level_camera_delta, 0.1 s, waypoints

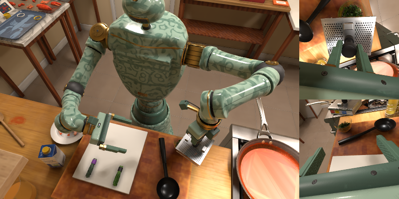R -85 638 316, 92 38 -9, -10 0 -100, 110. L 177 608 291, -1 100 0, 80 0 60, 28. Base. Camera 1740, 1 79 61, 100 -1 0

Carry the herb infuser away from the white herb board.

R500500500501501501500 L501499501500501500473 B501503503
